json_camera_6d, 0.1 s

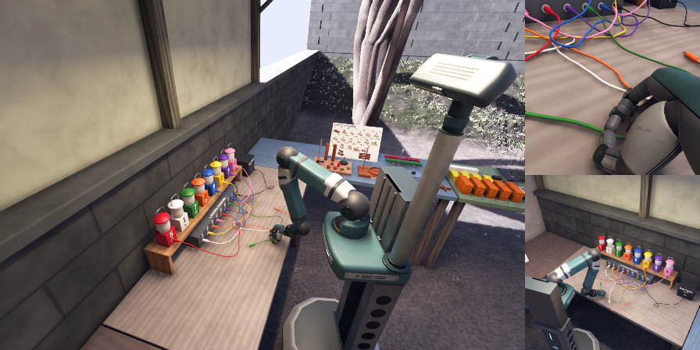R 47 356 1359, -53 78 33, -21 -50 84, 0, tips 19 36 107, 20 50 108, 7 44 65. Base. Camera 1752, 2 -86 -51
{"arm": {"position": [0.047, 0.356, 1.359], "rotation": [-0.822, -0.374, -0.429, -0.213, -0.498, 0.841], "gripper": 0.000, "thumb": [0.019, 0.036, 0.107], "index": [0.020, 0.050, 0.108], "middle": [0.007, 0.044, 0.065]}, "base": [0.000, 0.000, 0.000]}

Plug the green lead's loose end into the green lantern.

{"arm": {"position": [0.046, 0.356, 1.359], "rotation": [-0.822, -0.374, -0.430, -0.214, -0.497, 0.841], "gripper": 0.000, "thumb": [0.018, 0.039, 0.105], "index": [0.020, 0.048, 0.106], "middle": [0.007, 0.044, 0.065]}, "base": [0.000, 0.000, 0.000]}
